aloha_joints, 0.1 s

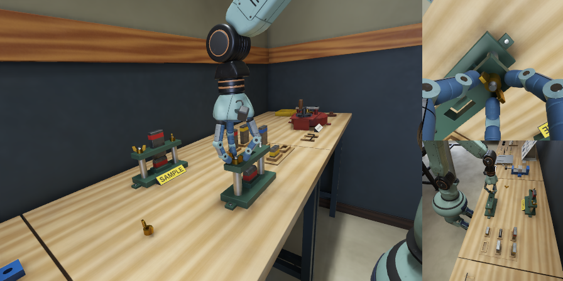R joints 0 -3 122 0 51 -15, 340 1 978, -1 0 -100, 97 26 -1, 32, tips 0 -24 146, 21 12 146, -20 12 146. Torso joints 208. Base. Camera 81 411 1160, 60 -75 -28, -79 -61 -9
[-0.001, -0.048, 2.123, 0.000, 0.896, -0.259, 0.22, 0.000, -0.024, 0.146, 0.021, 0.012, 0.146, -0.020, 0.012, 0.146, 0.208, 0.000, 0.000, 0.000]

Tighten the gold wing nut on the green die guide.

[-0.002, -0.042, 2.128, -0.001, 0.885, -0.257, 0.12, 0.000, -0.019, 0.146, 0.013, 0.008, 0.146, -0.016, 0.010, 0.146, 0.208, 0.000, 0.000, 0.000]
